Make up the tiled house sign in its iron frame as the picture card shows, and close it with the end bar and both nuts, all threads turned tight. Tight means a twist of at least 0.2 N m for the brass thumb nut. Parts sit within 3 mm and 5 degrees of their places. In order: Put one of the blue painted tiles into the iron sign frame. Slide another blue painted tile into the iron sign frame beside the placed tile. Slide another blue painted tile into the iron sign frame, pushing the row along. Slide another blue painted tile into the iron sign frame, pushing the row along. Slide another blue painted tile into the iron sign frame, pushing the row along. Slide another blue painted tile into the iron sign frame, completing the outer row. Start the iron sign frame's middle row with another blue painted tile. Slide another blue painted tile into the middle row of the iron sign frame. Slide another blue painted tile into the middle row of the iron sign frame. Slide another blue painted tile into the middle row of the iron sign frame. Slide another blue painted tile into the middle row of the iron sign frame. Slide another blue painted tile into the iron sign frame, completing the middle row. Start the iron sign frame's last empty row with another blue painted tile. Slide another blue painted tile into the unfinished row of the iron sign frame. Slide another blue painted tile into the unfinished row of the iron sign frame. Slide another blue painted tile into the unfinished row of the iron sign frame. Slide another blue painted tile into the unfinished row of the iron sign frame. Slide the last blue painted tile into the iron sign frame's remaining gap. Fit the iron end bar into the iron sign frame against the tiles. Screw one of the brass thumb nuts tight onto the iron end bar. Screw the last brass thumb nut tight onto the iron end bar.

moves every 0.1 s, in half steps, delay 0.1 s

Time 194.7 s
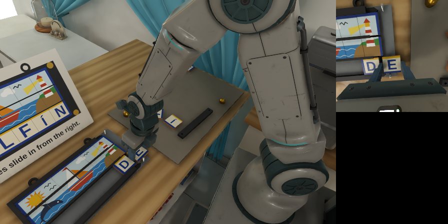C544 R490654357492599506559500581049e529519328

R467502455500500500508
R467502455
R475500465
R483498477
R492498490
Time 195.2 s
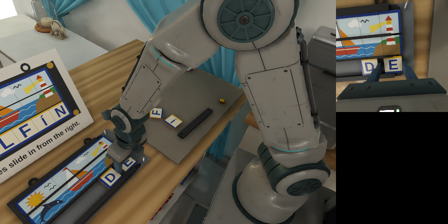C544 R482655346492599506559500581057e526521320

hold
hold
R500486500
R502468504
R505454520500504500500
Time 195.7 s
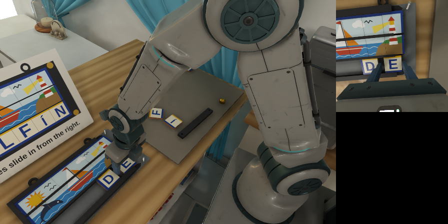C544 R482653346492599506559500581057e526520319

R511450540500508500505
R516462563500520500500
R522478575500534500500
R523492581498550498500e486508514
R523498583498562498500
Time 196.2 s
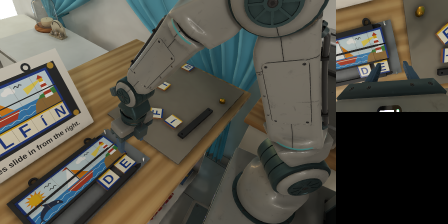C544 R486643362494600507577500564062e532517322

R523500583498576498500
R523500583498586500500
R523500583498592500500
R523500581498592500500
R523500581496592500500
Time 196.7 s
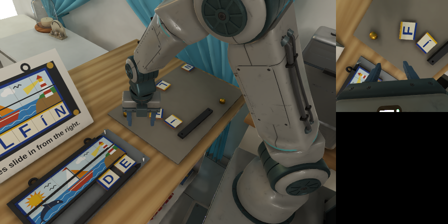C544 R492643383500600507600500493062e523522325

R523500581496592502500
R523500581498592502500e451542526
R523500579498592502500
R521500579498592502500
R521500581500592502500
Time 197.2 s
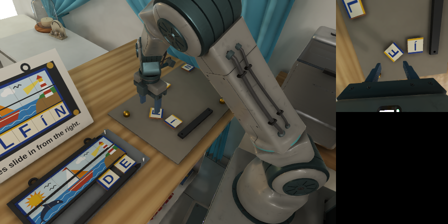C544 R497643402503600503567500426062e513531331

R521502581500592502500
R521502579500592504500
R521502581500590504500
R521504581502586504500
R519506581502574504500
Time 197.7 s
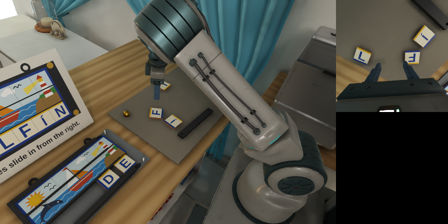C544 R503644423502600499491500400062e505543344

R519508581502562504500e490550562
R520510579500546502500
R520510571500532500500
R516506553502518500500
R509504534502508500500
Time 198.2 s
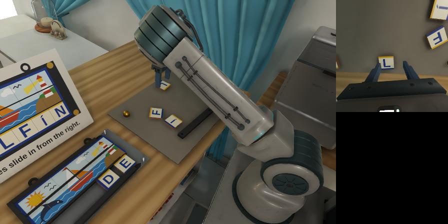C544 R508646444500600499447500415062e504556362

R501502516
hold
hold
hold
hold
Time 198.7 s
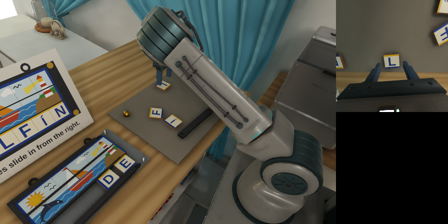C544 R508646446500600500446500416062e504557364

hold
R500510500
R498522502
R496530504
R496530502
R498526500
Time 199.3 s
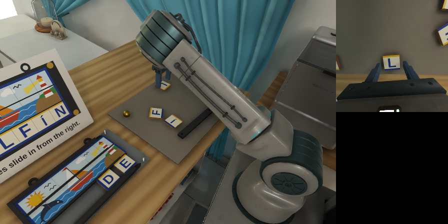C544 R508651446500600500446500416062e504559365

R502518500
hold
hold
R500500500
R500500500500500502479
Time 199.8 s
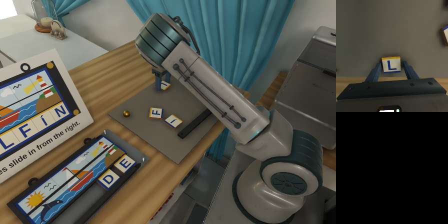C544 R508654446500600500447500416062e503561366

hold
hold
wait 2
R500500500500502500490
hold
R500500500500500500500
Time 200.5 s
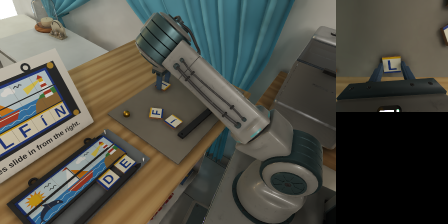C544 R508654446500600500446500416049e503561366

hold
R500492500
R500476500
R498462490500498500500
R497454476500494500500e497472468
R493460458500486500500
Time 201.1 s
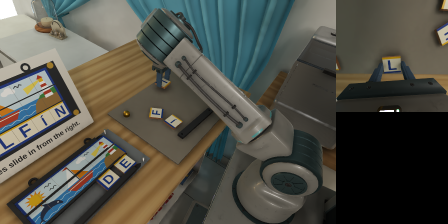C544 R508647444500600500448500415049e504557363

R490472446500474500500
R490486438500460498500
R490492436500444498500
R490496436500430500500
R492498436498418500500
